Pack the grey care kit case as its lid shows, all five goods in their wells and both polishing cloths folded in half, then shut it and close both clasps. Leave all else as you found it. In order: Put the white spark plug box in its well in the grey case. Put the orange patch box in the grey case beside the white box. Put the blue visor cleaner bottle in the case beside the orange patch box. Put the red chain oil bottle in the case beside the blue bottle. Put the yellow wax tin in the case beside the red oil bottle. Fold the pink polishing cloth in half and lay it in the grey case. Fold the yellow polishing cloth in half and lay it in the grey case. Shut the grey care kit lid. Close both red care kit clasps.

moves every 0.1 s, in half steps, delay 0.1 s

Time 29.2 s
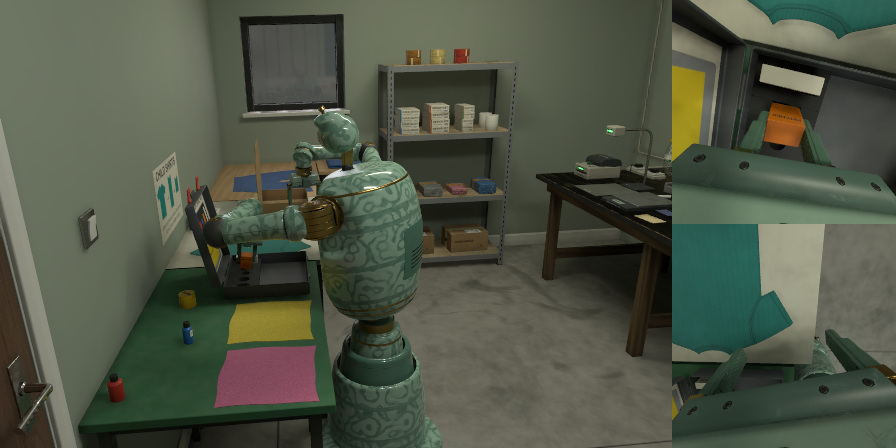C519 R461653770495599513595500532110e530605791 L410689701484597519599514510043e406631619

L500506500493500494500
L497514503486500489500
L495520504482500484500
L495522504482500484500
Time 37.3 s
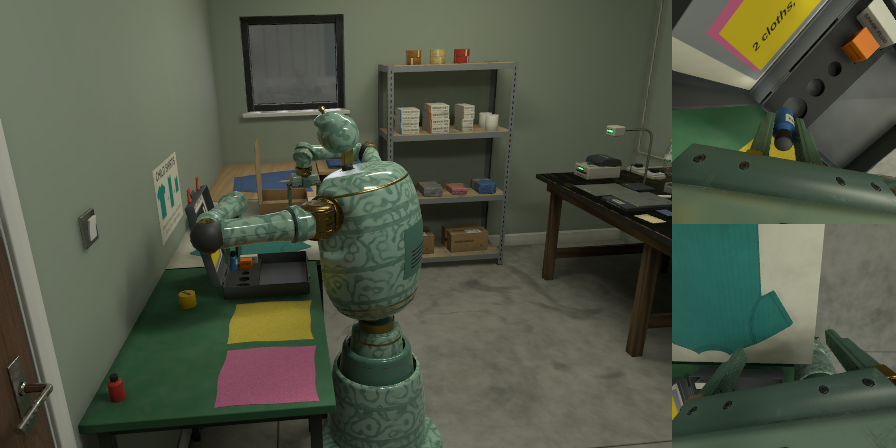C519 R461653770496599513595500532110e530605791 L407671658488598516581500558027e410617574

L511506625
L510514617
L507534587
L504552556
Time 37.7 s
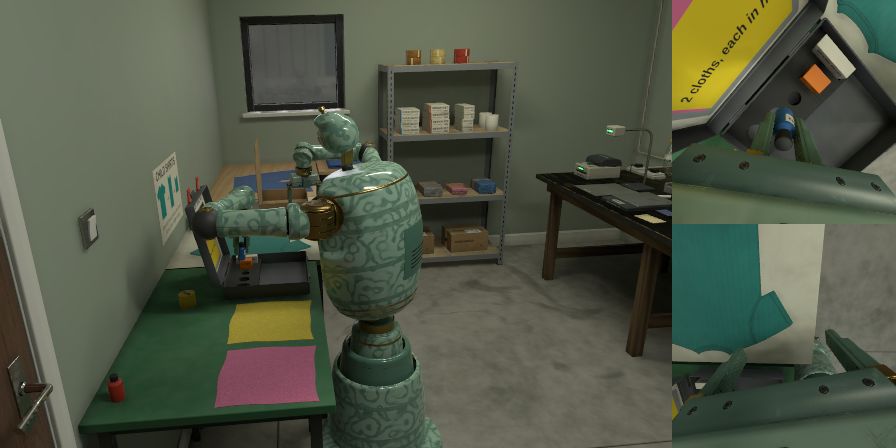C519 R461653770495599513595500532110e530605791 L410674683489598516581500558027e404617600

L501556526
L500548509
L499528503
hold
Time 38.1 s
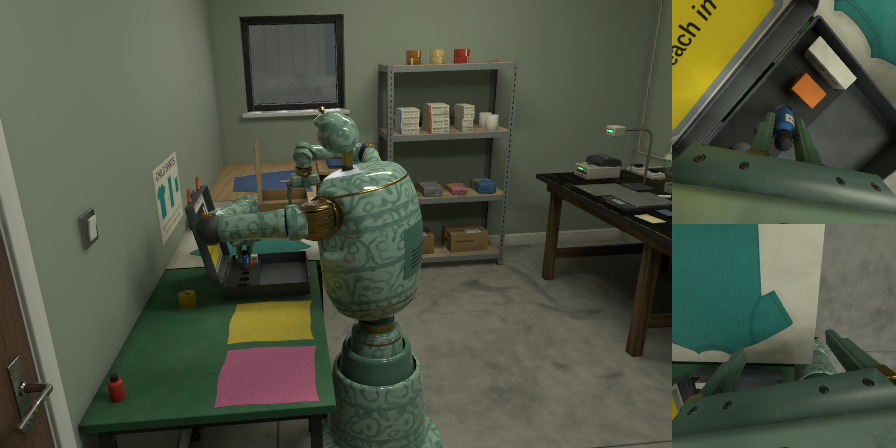C519 R461653770495599513595500532110e530605791 L410684688489598517581500558027e404624608

hold
hold
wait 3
L504510498501500502500
L504520498
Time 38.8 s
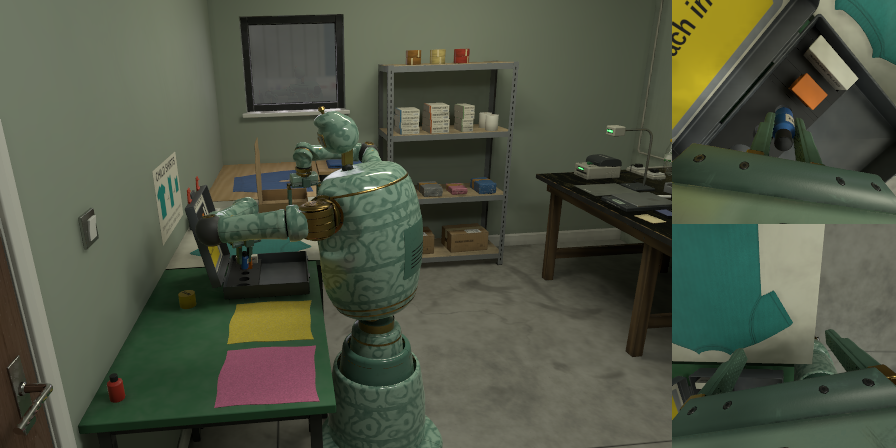C519 R461653770495599513595500532110e530605791 L410685688488598517581500558027e404625608

L502520499
L500514500
L502510499
L502506499
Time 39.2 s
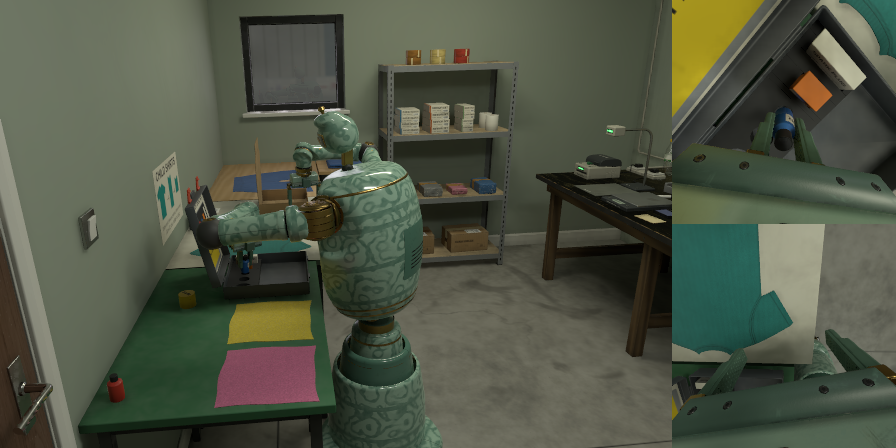C519 R461653770495599513595500532110e530605791 L410689688488598517581500558027e404627608

L505504496
L504502494
L503504497497500499500
L500506500494500496500
